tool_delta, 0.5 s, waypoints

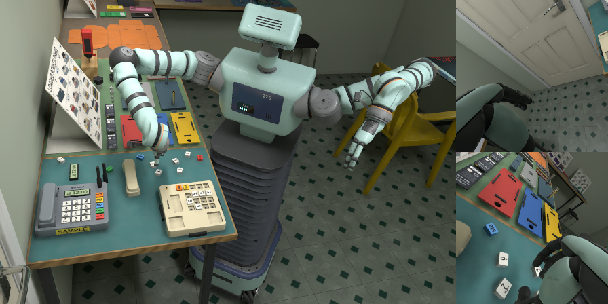R -139 870 1042, 0 100 0, 13 0 99, 20, tips 14 17 90, 14 62 91, 5 37 62. L 416 620 825, 0 100 0, 55 0 83, 81, tips 13 10 103, 18 -89 104, 3 -90 105. Base. Camera 933, 7 61 79, 99 -11 0

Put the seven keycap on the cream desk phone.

R501498559500500499501t500500500i500500500m500500500 L500500500i500500500 B500500500
